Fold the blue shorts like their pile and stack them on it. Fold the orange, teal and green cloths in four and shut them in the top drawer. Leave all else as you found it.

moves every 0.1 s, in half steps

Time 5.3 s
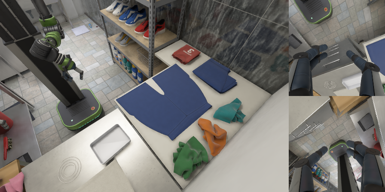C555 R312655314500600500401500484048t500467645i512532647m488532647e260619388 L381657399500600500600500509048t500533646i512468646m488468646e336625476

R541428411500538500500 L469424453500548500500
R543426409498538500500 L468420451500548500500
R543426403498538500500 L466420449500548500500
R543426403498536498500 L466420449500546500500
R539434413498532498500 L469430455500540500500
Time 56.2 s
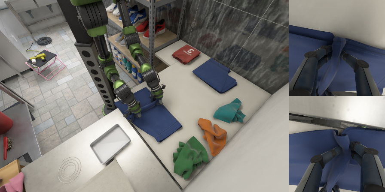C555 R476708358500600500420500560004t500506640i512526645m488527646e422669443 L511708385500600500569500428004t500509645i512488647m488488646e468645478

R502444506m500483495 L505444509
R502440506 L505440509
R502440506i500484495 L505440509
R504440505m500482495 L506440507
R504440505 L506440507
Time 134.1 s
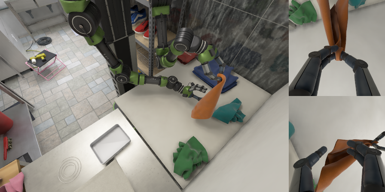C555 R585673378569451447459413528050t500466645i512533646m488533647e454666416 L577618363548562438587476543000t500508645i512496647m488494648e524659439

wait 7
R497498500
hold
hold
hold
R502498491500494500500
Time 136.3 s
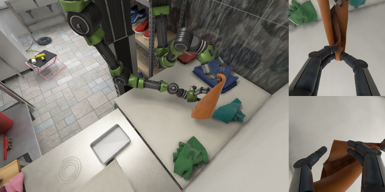C555 R590666370579450464455413521050t500466645i512533646m488533647e454666411 L577618363548562438587476543000t500508645i512496647m488494648e524659439

R502478501
R500484503
R499490502
hold
hold
hold
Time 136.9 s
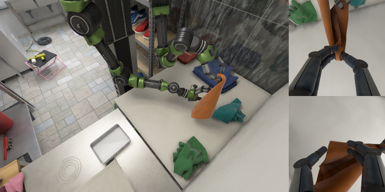C555 R590664370579450464455413521050t500466645i512533646m488533647e454666411 L577618363548562438587476543000t500508645i512496647m488494648e524659439

R500498500t500504500i500496500m500496500
R502496501t500505500i500495500m500495500
R504496501t500505500m500495500
R504496501t500505500i500495500m500495500
R504496501t500505500i500495500m500495500
R503496502t500505500m500495500
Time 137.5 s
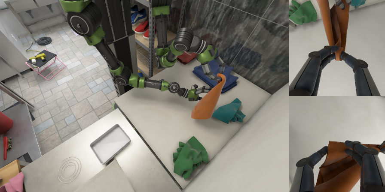C555 R591664370579450464455413521037t500473646i512527646m488527647e455665411 L577618363548562438587476543000t500508645i512496647m488494648e524659439

R502496501t500505500i500495500m500495500
Rt500505500i500495500m500495500
Rt500505500m500495500
Rt500505500i500496500m500495500
Rt500505500i500496500m500495500
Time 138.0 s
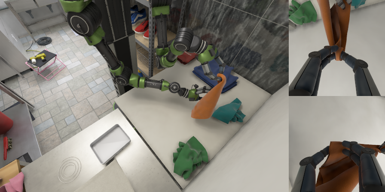C555 R591663370579450464455413521023t500480646i512521646m488520647e455665411 L577618363548562438587476543000t500508645i512496647m488494648e524659439

Rt500505500i500496500m500495500
Rt500505500i500496500m500495500
Rt500505500i500496500m500495500
Rt500505500i500496500m500495500
Rt500505500i500496500m500495500
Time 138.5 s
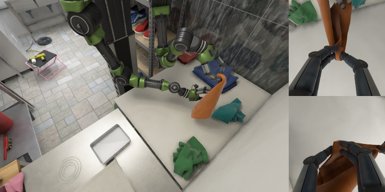C555 R591663370579450464455413521010t500487646i512515646m488513647e455665411 L577618363548562438587476543000t500508645i512496647m488494648e524659439

Rt500505500i500495500m500495500
Rt500505500m500495500
Rt500505500i500495500m500495500
Rt500505500i500495500m500494500
Rt500506499i500495500m500493499
Rt500502499i500494500m500492499
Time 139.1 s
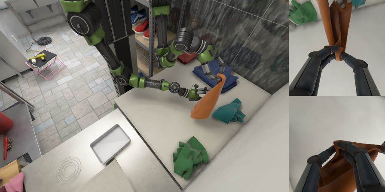C555 R591663369579450464455413521000t500492647i512510647m488508648e455665411 L577618363548562438587476543000t500508645i512496647m488494648e524659439

Ri500493499m500496498
Ri500492499
Rt500505498i500497499m500495498
Rt500514494i500491495m500488495
Rt500523488i500484491m500481491
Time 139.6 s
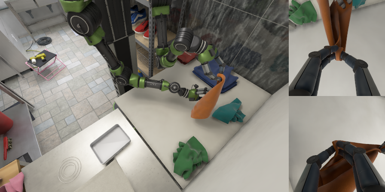C555 R591663369579450464455413521000t500492647i512507647m488506648e455665411 L577618363548562438587476543000t500508645i512496647m488494648e524659439

Rt500528483i500479488m500476488
hold
R498498503
R491498506496502502500m500477488
R484498508491504506500 L499498504499502502500
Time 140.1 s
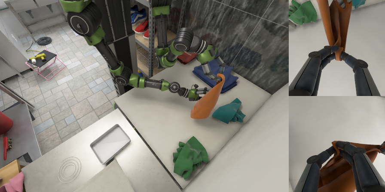C555 R591663370579450464455413522000t500493646i512506647m488506648e455665411 L577618363548562438587476543000t500508645i512496647m488494648e524659439

R473498513483508513500 L501500506496504505500
R464498515477512518500 L504500508497506508500
R458496516475514521500 L507500508497506508500
R456496515472514521500 L507500508497506508500
R453496513471514523500 L507500508497506508500
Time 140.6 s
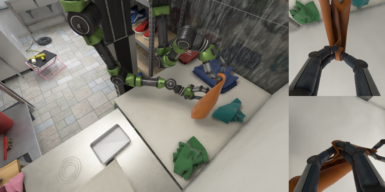C555 R584663372582455466469413538000t500493646i512505647m488505648e448667413 L579619364543562435589481540000t500508645i512496647m488494648e525659439

R453496510471516523500 L507502508497506508500
R454496506471516523500 L507504508497506508500
R455496504471516523500 L508504509497506508500
R457496501471516523500 L507504510498506509500
R457496498472514524500 L507504510497506510500
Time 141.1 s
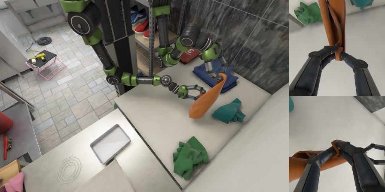C555 R576663373586462465487419558000t500493646i512505647m488505648e441669415 L580620366536564432592487537000t500508645i512496647m488494648e528659441

R459496495475514524500 L508504509496506509500
R458496489475512527500 L508504509496506509500
R458492486479508529500 L509506512496506509500
R454488481482506534500 L509506512496506509500
R454482478484506535500 L510508513496506509500
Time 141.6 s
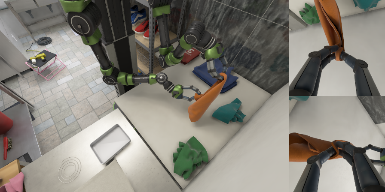C555 R568662370590474465507429570000t500493646i512505646m488505648e434670415 L582621367529564429594494533000t500508645i512496647m488494648e531659443

R451480476485504536500 L509510514496506509500
R452476474485504536500 L509510514496506509500
R450474473485504536500 L509512514496508509500
R450470473485504536500 L508512513494508508500
R453468473485504536500 L508512513494508508500
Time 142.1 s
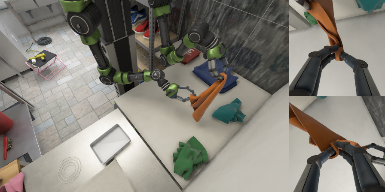C555 R559658365593493464525440576000t500493646i512505646m488505648e429670416 L584624370522563426596501529000t500508645i512496647m488495647e533661446

R457468473485504536500 L508512513494506508500
R461466476487502535500 L506512512496506509500
R466464475488498536500 L504512511494506511500
R470462473491494536500 L503510510494506511500
R474458471494490538500 L503510510493506510500
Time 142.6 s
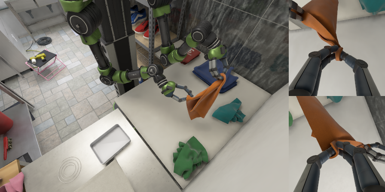C555 R552652359592513464538454581000t500493646i512505646m488505648e430670415 L585626371515561422597508525000t500508645i512496647m488495647e534662450

R478454469495488536500 L503510510494506508500
R482450467495486536500 L503512510494506508500
R485446466495486536500 L503512510494506508500
R489444464494486538500 L504510508493506510500
R493440462496486539500 L502510507493506510500
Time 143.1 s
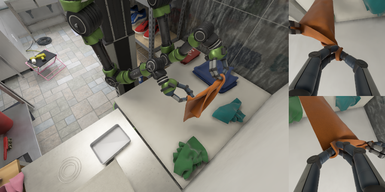C555 R549643353589535472540467585000t500493646i512505646m488505648e441669411 L586628373508559419597515520000t500508645i512496647m488495647e535663454

R496438462496486539500 L502510507493506510500
R497436460495488536500 L500512507494506508500
R498442466496490532500 L500510507494506508500
R500454473497492525500 L499508504
R499470484498494516500
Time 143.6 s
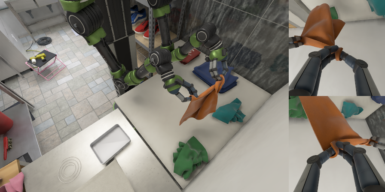C555 R549632346581554477540478589000t500493646i512505646m488505648e458663401 L587631374502556417597521516000t500508645i512496647m488495647e535664457

R499484492
R497492498
hold
hold
hold
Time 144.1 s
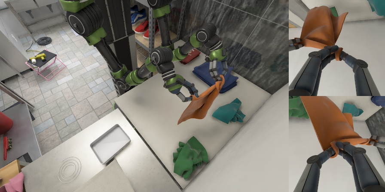C555 R549631345580556478539479590000t500493646i512505646m488505648e461661399 L586631374501556417597521516000t500508645i512496647m488495647e535664458

hold
hold
hold
hold
hold
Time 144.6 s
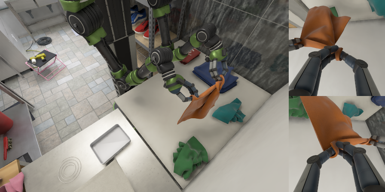C555 R549631345580556478539479590000t500493646i512505646m488505648e461661399 L587631374501556417597521516000t500508645i512496647m488495647e535664458

hold
hold
hold
hold
hold
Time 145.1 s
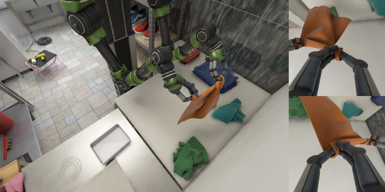C555 R549631345580556478539479590000t500493646i512505646m488505648e461661399 L587631374501556417597521516000t500508645i512496647m488495647e535664458

hold
hold
hold
hold
hold
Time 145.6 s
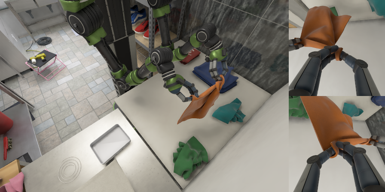C555 R549631345580556478539479590000t500493646i512505646m488505648e461661399 L587631374501556417597521516000t500508645i512496647m488495647e535664458

hold
hold
hold
hold
hold
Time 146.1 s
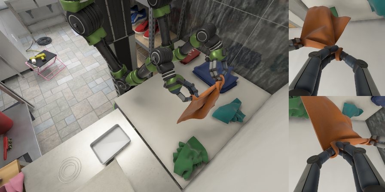C555 R549631345580556478539479590000t500493646i512505646m488505648e461661399 L587631374501556417597521516000t500508645i512496647m488495647e535664458

hold
hold
hold
hold
hold
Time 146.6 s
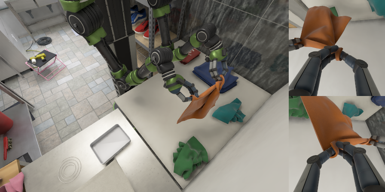C555 R549631345580556478539479590000t500493646i512505646m488505648e461661399 L587631374501556417597521516000t500508645i512496647m488495647e535664458

hold
hold
R492508504502500501500 L492508504502500501500
R485520506505500504500 L484520508505500504500
R474536511508500506500 L476536512508500506500
R466548515510500507500 L468548516510500507500
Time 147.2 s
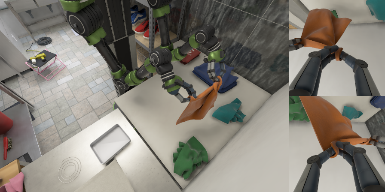C555 R547635346579558480539477589000t500493646i512505646m488505648e459662399 L585635375500558418596522516000t500508645i512496647m488495647e533665459

R461558519511500508500 L465556521511500508500
R462562521513500510500 L462560524513500510500
R462562524513500510500 L464562525513500510500
R463560527512500511500 L466562529512500511500
R466560529512500511500 L467562531512500511500
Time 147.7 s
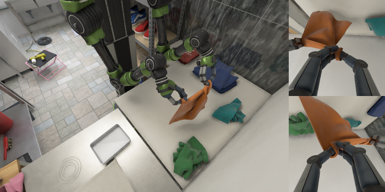C555 R540647350575564484541473587000t500493646i512505646m488505648e451666403 L578647379496564423594527518000t500508645i512496647m488495647e527668466

R466560532513500512500 L468560533513500510500
R465560534514500511500 L467558535514500511500
R464560535514500511500 L468558536514500511500
R464558535514500511500 L467558538514500511500
R465556537514500511500 L467558538514500511500
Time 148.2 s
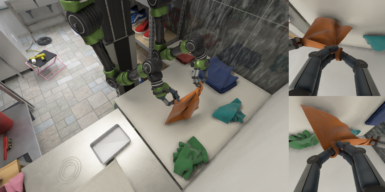C555 R533659357570571491543468584000t500493646i512505646m488505648e443668407 L572659386491570430592532521000t500508645i512496646m488495647e521669473

R464556538514500511500 L466556539514500511500
R465556541514500511500 L466556539514500511500
R465556541514500511500 L466554542514500511500
R465554541513500512500 L466554542514500511500
R466552542513500512500 L465552544514500511500
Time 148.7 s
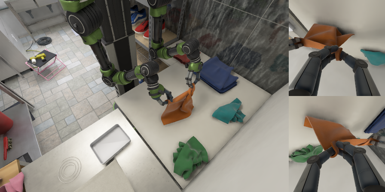C555 R527670365565576498546463581000t500493646i512505646m488505648e435670412 L565670394486576437590537524000t500508645i512496646m488495647e515670481

R465552544514500511500 L465552544514502511500
R464550545514500511500 L464550545514502511500
R463550547516500512500 L464550545516500512500
R463548547516500512500 L464550548516500512500
R463548547516500512500 L464548548516500512500
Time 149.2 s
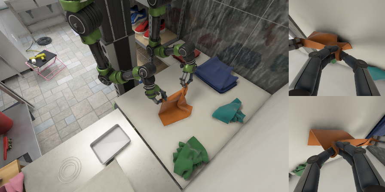C555 R520680374559581506549459577000t500493646i512505646m488505648e428670415 L558680403480581445587541528000t500507645i512496646m488495647e509670488

R463548547514500511500 L464548548514500511500
R462546549514500511500 L462546549514500511500
R462546549513500512500 L462546549514500511500
R462544549513498512500 L460544550514500511500
R460544550513498510500 L460544550513500510500
